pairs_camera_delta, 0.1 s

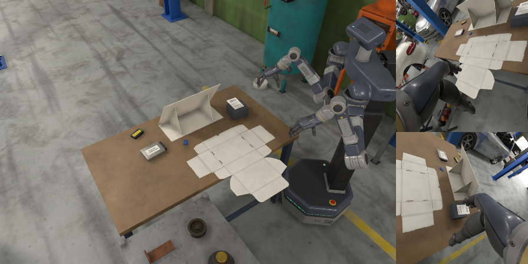R 430 -283 1793, 4 72 70, -99 -7 13, 96, tips 15 -12 123, 21 106 124, 4 106 125, -13 107 122, -28 104 102. L 537 7 1515, 4 72 70, 99 7 -13, 96, tips 15 12 123, 21 -106 124, 4 -106 125, -13 -107 122, -28 -104 102. Base. Camera 2186, -4 -72 -69

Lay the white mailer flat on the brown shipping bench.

R: position x=+0 y=+0 z=+0 rotation rx=-0.1 ry=-0.1 rz=+0.0 | L: position x=+0 y=+0 z=+0 rotation rx=-0.1 ry=-0.1 rz=+0.0 | base forward=+4 left=+18 turn_left=-0.9
